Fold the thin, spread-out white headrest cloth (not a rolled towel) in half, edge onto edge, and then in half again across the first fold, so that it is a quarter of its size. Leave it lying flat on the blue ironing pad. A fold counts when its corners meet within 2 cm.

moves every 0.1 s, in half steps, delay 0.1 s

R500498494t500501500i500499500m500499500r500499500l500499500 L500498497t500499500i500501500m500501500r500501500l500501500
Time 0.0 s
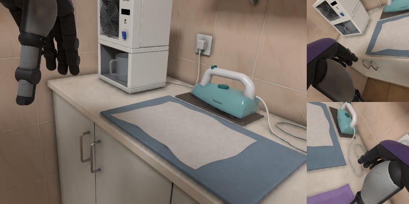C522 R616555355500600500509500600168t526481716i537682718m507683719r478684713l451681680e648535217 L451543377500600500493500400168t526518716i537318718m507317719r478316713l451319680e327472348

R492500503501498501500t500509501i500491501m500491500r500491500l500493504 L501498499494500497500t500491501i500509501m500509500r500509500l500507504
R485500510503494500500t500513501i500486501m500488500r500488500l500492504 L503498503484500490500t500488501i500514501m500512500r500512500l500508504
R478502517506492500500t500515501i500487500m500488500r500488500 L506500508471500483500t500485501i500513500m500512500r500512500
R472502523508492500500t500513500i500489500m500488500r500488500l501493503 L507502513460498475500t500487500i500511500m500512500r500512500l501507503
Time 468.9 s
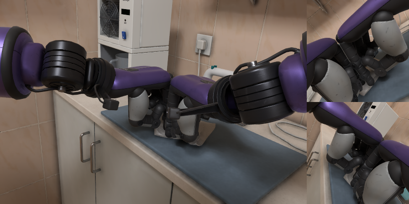C522 R520586406481590538481458589000t537577641i531579716m510576631r483570616l461568605e627476281 L516585415539588527436547439000t536423640i531421716m511424630r482430616l461432605e345531354

Ri502491496m501500499 Li501507497
Li502509496
Ri502491496
Ri500496498 L500502497i501504498
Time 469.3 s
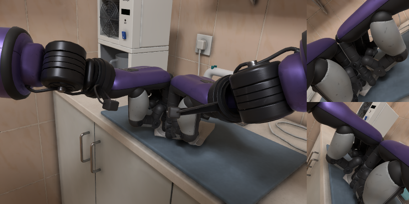C522 R520586406481591538481459589000t537577641i533573714m511576630r483570616l461568605e627476281 L516585415539588527436547439000t536423640i532427714m511424630r482430616l461432605e344531354

hold
Ri500498499 L500504497i500502499
Ri500498499
hold
Ri500499499
hold
L497502497
L493502499i500503499
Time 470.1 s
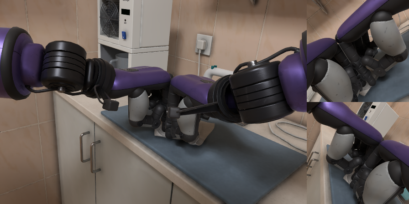C522 R520586406481591538481459589000t537577641i532573713m511576630r483570616l461568605e627476281 L516585415539588527436547439000t536423640i532427713m511424630r482430616l461432605e345531354

Ri500498499 L490502502
Ri500497499 L489504503
L487504504i500502499
Ri500496499 L487504504
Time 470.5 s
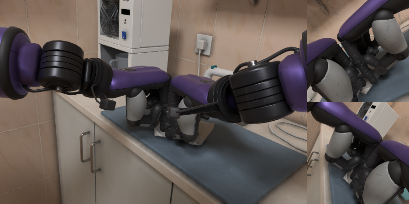C522 R520586406481591538481459589000t537577641i532573713m511576630r483570616l461568605e627476281 L515585415539588527436547439000t536423640i532427714m511424630r482430616l461432605e343531353

L486504506i500501499
Ri500497498 L486504506
L485504504i499500500
Ri500499499 L485504504
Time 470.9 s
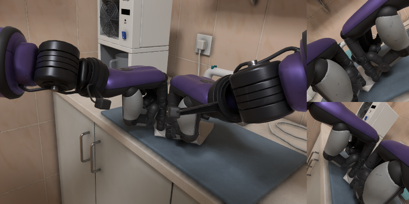C522 R520586406481591538481459589000t537577641i532573713m511576630r483570616l461568605e627476281 L512585416539588527436547439000t536423640i532427713m511424630r482430616l461432605e341531353

L486504506i500501499
Li500502499
hold
Li500503499
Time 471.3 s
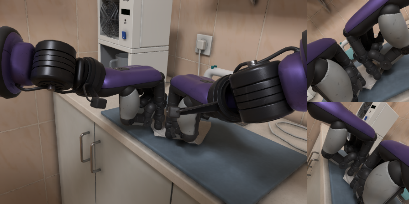C522 R520585406481591538481459589000t537577641i532573713m511576630r483570616l461568605e627476281 L511585417539588527436547439000t536423640i532425714m511424630r482430616l461432605e339531353

hold
Ri500498499 Li500504498
R500500497 L497498500
R497480492 L496480501
R501458487i500497499 L496460504501498501500
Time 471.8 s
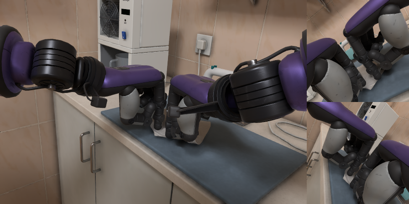C522 R520585406481591538481459589000t537577641i532573713m511576630r483570616l461568605e627476281 L510585417539588527436547439000t536423640i532428713m511424630r482430616l461432605e339531353

R524442487i499505503 L495440520i499495503
R554444491i498510505 L492438540i498489505
R576464502i498510504 L491456564i498490504
R588482513 L493476576499500501500i499495502
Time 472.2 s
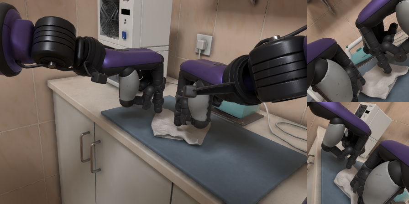C522 R527574404481590539481458589000t537577641i531580717m511576630r483570616l461568605e630470272 L509573424538588528436547439000t536423640i531420717m511424630r482430616l461432605e339522354

R591490524 L498486579497498500500
R585492533 L503488575493494502500
R568496533 L507490562487488507500
R551500527 L509490551483482509500
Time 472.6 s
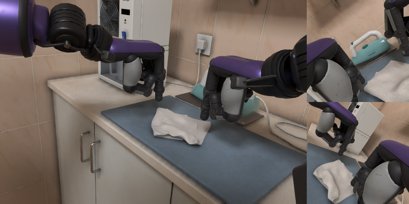C522 R545572410480590538480459589000t537577641i530583718m511576630r483570616l461568605e635470262 L509572440535591522436541435000t536423640i530416718m511424630r482430616l461432605e346511355

R537502519 L509494534480480512500
R526502514 L507496524480478514500
R519502510 L509496520482480513500
R516504507 L507498515482480513500
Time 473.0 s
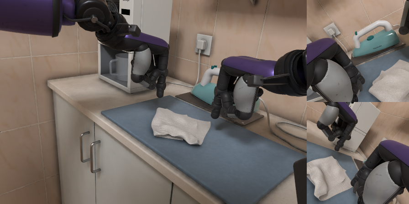C522 R552574415480591537480459589000t537577641i530583718m511576630r483570616l461568605e634469262 L510571447524597509442522422000t536423640i530416718m511424630r482430616l461432605e362503354

R513506507 L506502514480480514500
R510506504 L506502508482482516500
R506504500 L506502503485484513500
R504502499 L501500499489486511500
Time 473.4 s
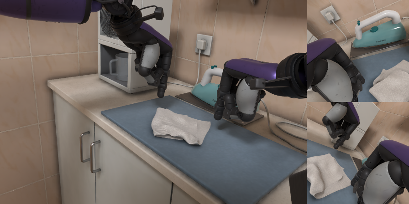C522 R555575416481591537480459589000t537577641i530583718m511576630r483570616l461568605e634470263 L511572449514599493451501413000t536423640i530416718m511424630r482430616l461432605e383501350

R501502499 L497500497490488510500
L497502494494492509500
L497504492500496506500
R500498497 L496502490503498503500
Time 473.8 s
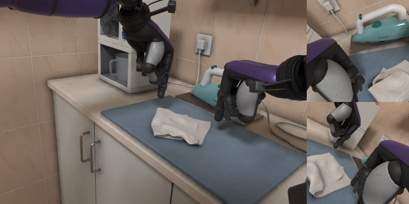C522 R555576417481591538481459589000t537577641i530583718m511576630r483570616l461568605e635471263 L511573450509598485457490410000t536423640i530416718m511424630r482430616l461432605e401500344

L493498490
hold
hold
hold
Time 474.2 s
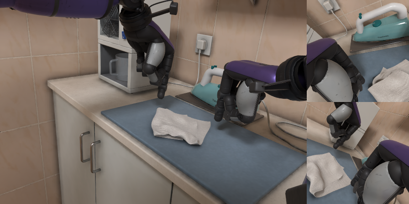C522 R555576417481591538481459589000t537577641i530583718m511576630r483570616l461568605e635472263 L511573450508599486458490410000t536423640i530416718m511424630r482430616l461432605e401500343

hold
R501496496 L494494492
R501494496
hold
hold
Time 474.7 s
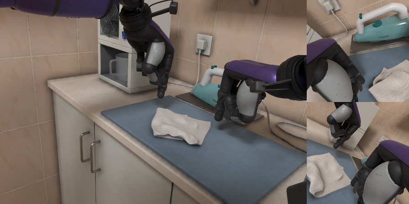C522 R555576416481591538481459589000t537577641i530583718m511576630r483570616l461568605e635472263 L511573450508599486457490410000t536423640i530416718m511424630r482430616l461432605e402500343

hold
R500498500
R487498510
R474498524
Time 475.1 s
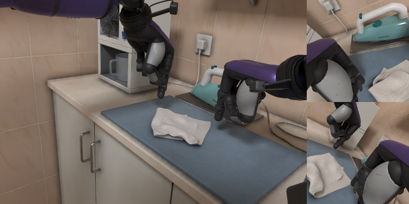C522 R555576417481591538481459589000t537577641i530583718m511576630r483570616l461568605e635471263 L511573450508599486458490410000t536423640i530416718m511424630r482430616l461432605e402500343

R461500537e460494578
R453500546
R447504546
R448512542
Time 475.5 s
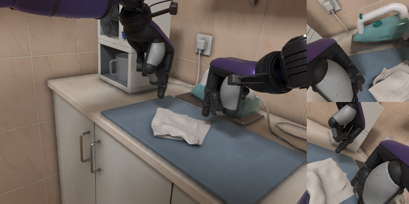C522 R546577426481591536480460590000t537577641i530583718m511576630r483570616l461568605e629469274 L511573450508599486458491410000t536423640i530416718m511424630r482430616l461432605e401500343

R459522530
R473530519
R487526507
R497520500
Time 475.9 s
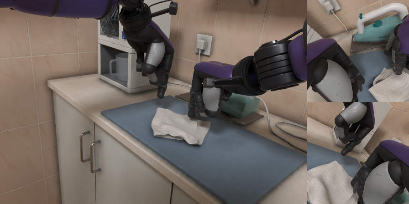C522 R539583432482592536480461590000t537577641i530583718m511576630r483570616l461568605e623471285 L511573450508599486458491410000t536423640i530416718m511424630r482430616l461432605e401500343

R500508497
hold
hold
R500498497
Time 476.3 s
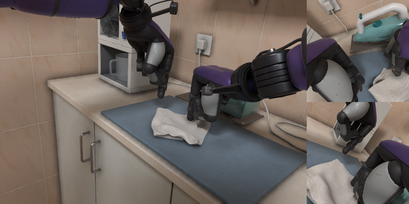C522 R538585433482591537481459589000t537577641i530583718m511576630r483570616l461568605e624477286 L511573450508599486458490410000t536423640i530416718m511424630r482430616l461432605e402500343

hold
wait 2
R500498497
R500500497
R500502497
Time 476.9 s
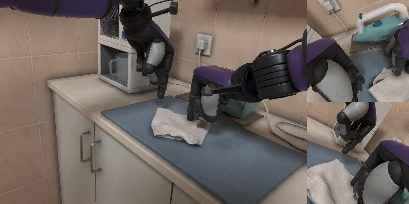C522 R538585433481591538481459589000t537577641i530583718m511576630r483570616l461568605e625477285 L511573450508599486458490410000t536423640i530416718m511424630r482430616l461432605e402500343

hold
R501502499
Ri500501500
hold
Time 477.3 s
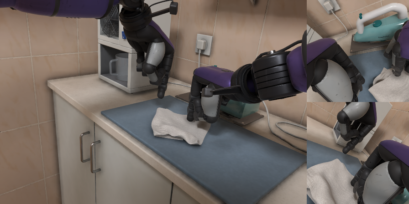C522 R538586433481591538481459589000t537577641i530583718m511576630r483570616l461568605e625478285 L511573450508599486458490410000t536423640i530416718m511424630r482430616l461432605e402500343

R500500497
hold
Ri499504501
hold
Ri499505502
hold
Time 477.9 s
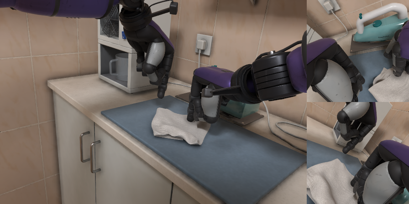C522 R538586433481591538481459589000t537577641i530582717m511576630r483570616l461568605e625478285 L511573450508599486458490410000t536423640i530416718m511424630r482430616l461432605e402500343

R503500497
R508500497
R511502497
R514502497i500501500
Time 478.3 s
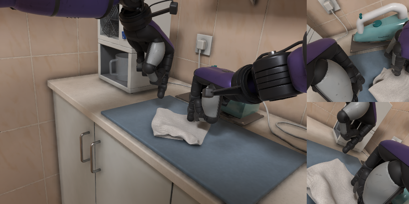C522 R539586432481591538481459589000t537577641i530586719m511576630r483570616l461568605e625478285 L511573450508599486458490410000t536423640i530416718m511424630r482430616l461432605e402500343

R514500497i500499500
R514500497
R513502496i500497499
R514500494
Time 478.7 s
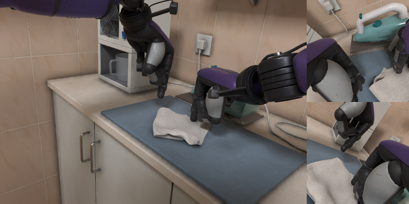C522 R541586432481591538481459589000t537577641i530587719m511576630r483570616l461568605e626479283 L511573450508599486458490410000t536423640i530416718m511424630r482430616l461432605e402500343

R513500496i501497499
Ri500497499
hold
Ri500497499
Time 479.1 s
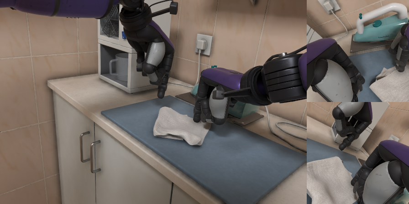C522 R543586432481591538481459589000t537577641i530585718m511576630r483570616l461568605e627479282 L511573450508599486458490410000t536423640i530416718m511424630r482430616l461432605e402500343

hold
R504502496
R508502494
R513502493
R514502494
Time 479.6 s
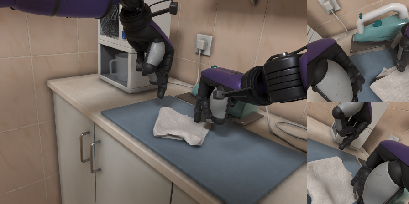C522 R544586432481591538481459589000t537577641i530584718m511576630r483570616l461568605e628479282 L511573450508599486458490410000t536423640i530416718m511424630r482430616l461432605e402500343

R514502494i501496498
R514502494
R514502494i501495498
R514502494i501494498
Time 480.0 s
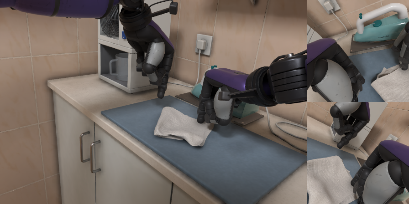C522 R547586431481591538481459589000t537577641i530583717m511576630r483570616l461568605e629479280 L511573450508599486458490410000t536423640i530416718m511424630r482430616l461432605e402500343

R513502496i501492497
Ri501491497
Ri501492497
Ri501492497
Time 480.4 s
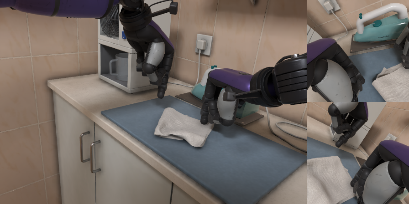C522 R549586430481591538481459589000t537577641i531579716m511576630r483570616l461568605e630480279 L511573450508599486458490410000t536423640i530416718m511424630r482430616l461432605e402500343

Ri501493497
hold
R500498497500500500500i501495498
R501488496i501495498
R503476494499502499500i501496498
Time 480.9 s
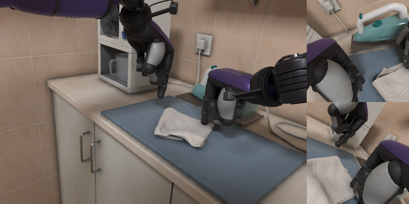C522 R549586431481591538481459589000t537577641i532576715m511576630r483570616l461568605e630479279 L511573450508599486458490410000t536423640i530416718m511424630r482430616l461432605e402500343

R520472491i500499499
R538478487i498508503
R542488488i498511504
R534494494i498508503
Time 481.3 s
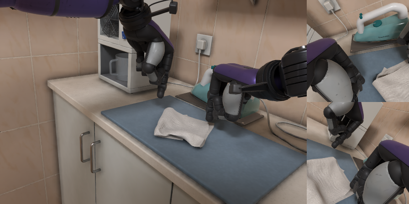C522 R553581429482591538481459589000t537577641i532575715m511576630r483570616l461568605e630475275 L511573450508599486458490410000t536423640i530416718m511424630r482430616l461432605e402500343

R517498497
Ri500501501
hold
hold
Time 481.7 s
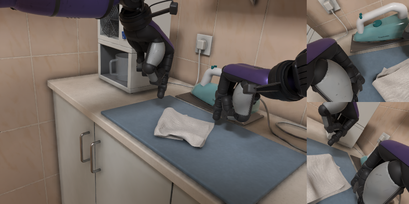C522 R557581428481591538481459589000t537577641i530584718m511576630r483570616l461568605e632475273 L511573450508599486458490410000t536423640i530416718m511424630r482430616l461432605e402500343

R492500500
R483502506501498499500
R478510509
R479514510
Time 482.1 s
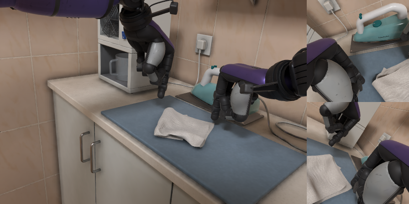C522 R556582429482591538481459589000t537577641i530584718m511576630r483570616l461568605e631475274 L511573450508599486458490410000t536423640i530416718m511424630r482430616l461432605e402500343

R486514506
R493508502
R497504497
hold
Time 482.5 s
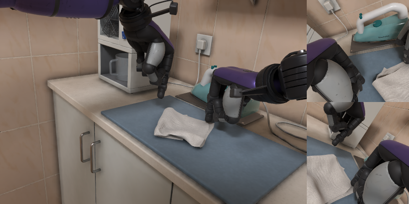C522 R552585431482591537480460589000t537577641i530584718m511576630r483570616l461568605e629477278 L511573450508599486458490410000t536423640i530416718m511424630r482430616l461432605e402500343

hold
hold
hold
R500500497
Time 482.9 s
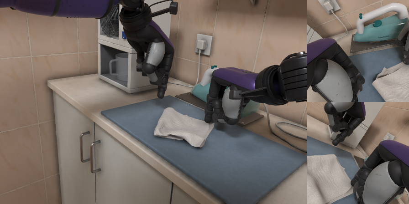C522 R552585431482591538480459589000t537577641i530584718m511576630r483570616l461568605e630478278 L511573450508599486458490410000t536423640i530416718m511424630r482430616l461432605e402500343

hold
hold
R501500499
hold
